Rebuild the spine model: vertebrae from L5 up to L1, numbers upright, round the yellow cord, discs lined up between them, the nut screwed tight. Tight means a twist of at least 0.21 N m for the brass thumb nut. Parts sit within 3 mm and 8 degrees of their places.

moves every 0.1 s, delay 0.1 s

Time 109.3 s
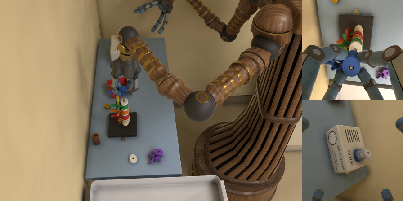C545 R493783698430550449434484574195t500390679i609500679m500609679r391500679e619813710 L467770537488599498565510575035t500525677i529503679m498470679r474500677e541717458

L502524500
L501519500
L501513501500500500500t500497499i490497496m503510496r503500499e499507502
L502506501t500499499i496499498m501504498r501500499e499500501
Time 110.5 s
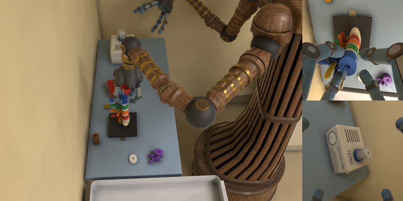C545 R493783698430550449434484574195t500390679i609500679m500609679r391500679e619813710 L469782537488599498565509575054t500535678i539502679m499461679r466500678e543724457

Li501499500m501499500r496500501
L501499500
L501490500i499500501m501502501
L502479500m500501500e497487501
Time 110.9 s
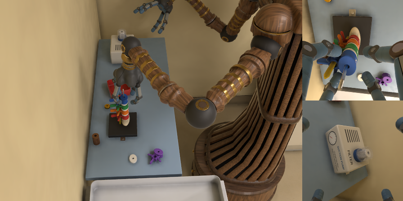C545 R493783698430550449434484574195t500390679i609500679m500609679r391500679e619813710 L469782537488599498565509575061t500540678i541500678m500459679r460500679e543724457

L512473499500500501500i499500500m500501500
L525475498500500503500i498500500m500501500r501500500
L535493488499499510500t500498500i496500499m500504499r504500499
L540515476499499517500t500500501i499500500m500501500r501500500e551516465
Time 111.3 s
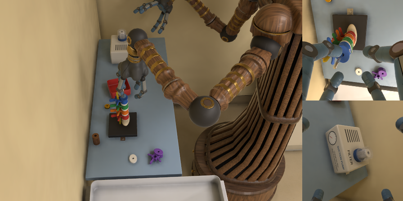C545 R492783698430550449434485574195t500390679i609500679m500609679r391500679e619813710 L476772536483599498565513575060t500540679i540500679m500460679r461500679e546719454

L536530469498499519500t500499500i497500499m500503499r503500499
L528537466497498518500i499500500m500500501r500500501
L518540465497498512500t500499500e554530480
L511541464497498505500t500499500m500500501e544521487
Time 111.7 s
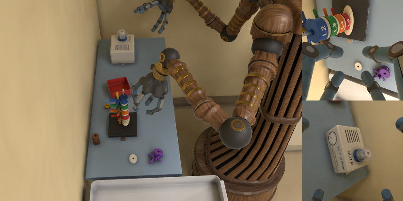C545 R493783698430550449434484574195t500390679i609500679m500609679r391500679e619813710 L488783524459591494557531576056t500539679i538500678m500462678r463500678e571730440

L504540463498498496500m500501500e530513492
L498540461500498488500t500499500e514506497
L490538459503498481500e497500501
L484535459505498477500t500499500i499500500m500501499r501500499e482497505
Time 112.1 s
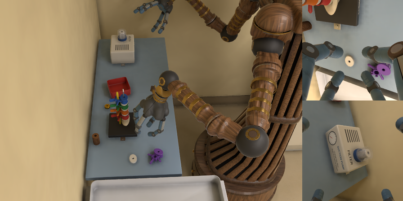C545 R493783698430550449434484574195t500390679i609500679m500609679r391500679e619813710 L490804505467594491557528577055t500537679i538500679m500462679r462500679e585736436

L478528463506498477500
L475522467505499481500m500501500r501500500
L478515475503499488500
L484508484
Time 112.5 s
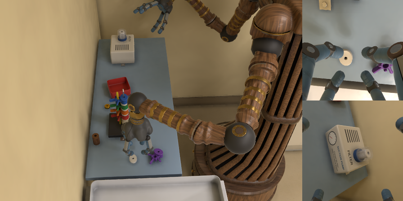C545 R492783698430550449434484574195t500390679i609500679m500609679r391500679e619813710 L481817489498600499561502580054t500537679i537500678m500463679r463500679e575736439

L492503492500500500500
hold
L501498500
hold
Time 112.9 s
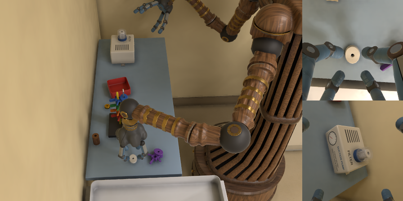C545 R493783698430550449434484574195t500390679i609500679m500609679r391500679e619813710 L478819485500600500560500580053t500537679i537500678m500464679r463500679e572737441

hold
hold
L501499501
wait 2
L502508501e496501502
L502517501
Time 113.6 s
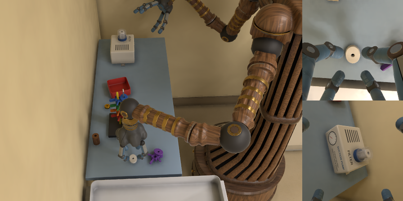C545 R493783698430550449434484574195t500390679i609500679m500609679r391500679e619813710 L477819485500600500560500580053t500537679i537500678m500464679r463500679e572737441

L501518500
L501516500500499500500
L501514501
L501510501
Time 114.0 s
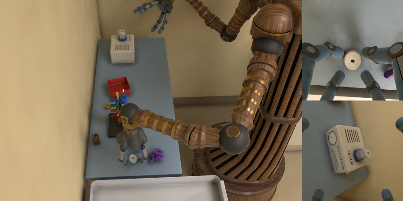C545 R493783698430550449434484574195t500390679i609500679m500609679r391500679e619813710 L477826485500600500560500580053t500537679i537500678m500464679r463500679e571741442

L501504501
Lr500499500
Lt500495500i495500500m500505500r505500500
Lt500490500i490500500m500511500r511500500
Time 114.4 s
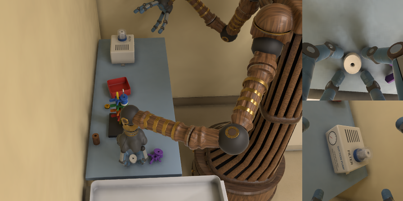C545 R493783698430550449434484574195t500390679i609500679m500609679r391500679e619813710 L477828485500600500560500580053t500536679i537500678m500464679r464500679e571742442

L501503500t500489500i489500500m500512500r512500500
Lt500499499i498500499m500503499r503500499
Lt500497498i494500497m500506497r506500497
Lt500494497i491500495m500509495r509499495
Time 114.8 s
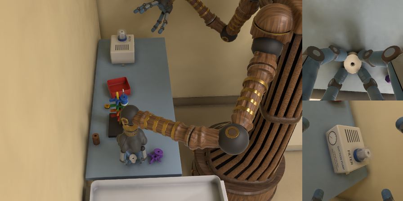C545 R493783698430550449434484574195t500390679i609500679m500609679r391500679e619813710 L477828485500600500560500580035t500528679i528500679m500472679r473500679e571742442

Li492499497
Lt500495498
Li493500497m499508497
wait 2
L501492501
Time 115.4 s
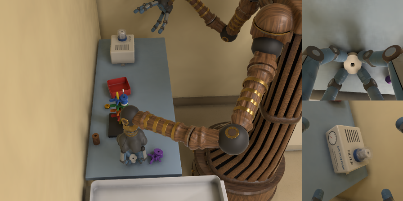C545 R493783698430550449434484574195t500390679i609500679m500609679r391500679e619813710 L477829485500600500560500580034t500527677i527500677m500473678r473500678e571742442

L501479502499500501500e498488498
L500464508498501505500e502481494
L500453516496501511500e506479492
L499447524494501518500r507500497e511481491
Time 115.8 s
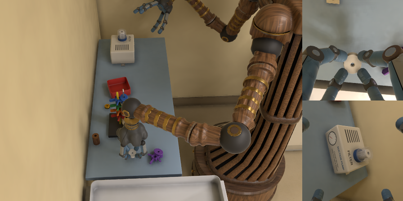C545 R492783698430550449434484574195t500390679i609500679m500609679r391500679e619813710 L477818488494600498560505580034t500527677i527500677m500473678r473500678e572737441

L498444529493502522500e511482492
L497444532495503520500e503482496
L495446534497503515500e493483500
L493447535500502506500e479479506
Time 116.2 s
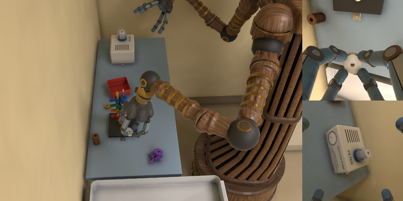C545 R493783698430550449434484574195t500390679i609500679m500609679r391500679e619813710 L475796498468594490558528577034t500527678i527500677m500473678r473500678e576729437

L492449537503502496500e465473513
L490451539505503486500e451467523
Re498501501 L489454543505503479500e440467534
Re499502503 L488461546504502477500e437471542
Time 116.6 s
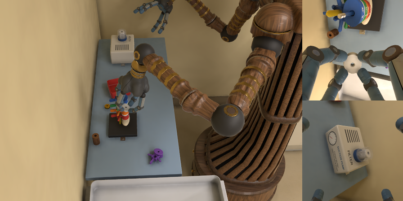C545 R493783698430550449434484574195t500390679i609500679m500609679r391500679e619813709 L471771516475597495563520575034t500527678i527500677m500473678r473501678e563717443

L489471547504502479500e442478546
L492484539502501487500e458487537
L496497527501500494500
L499501513
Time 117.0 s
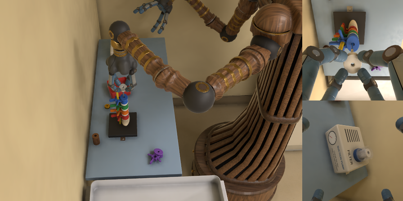C545 R492783698430550449434485574195t500390679i609500679m500609679r391500679e619813710 L467762535499600499567501575034t500527678i527500677m500473678r473501678e540707459

hold
hold
hold
hold
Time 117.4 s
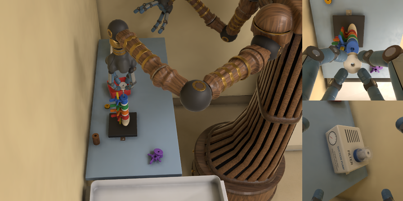C545 R493783698430550449434484574195t500390679i609500679m500609679r391500679e619813710 L467762537500600500567500575034t500527678i527500677m500473678r473500678e538707462

L501499501
L501501501499501501500
L501506500
L502509500499501501500
L502510500i493501497m499509496
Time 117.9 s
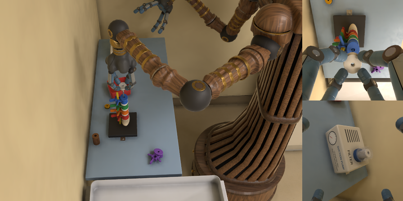C545 R493783698430550449434484574195t500390679i609500679m500609679r391500679e619813710 L466764537500600499567501574034t500527678i527500677m500473678r473500678e537708462

L501512500
L501516500
L501518500
L501520500e499509501
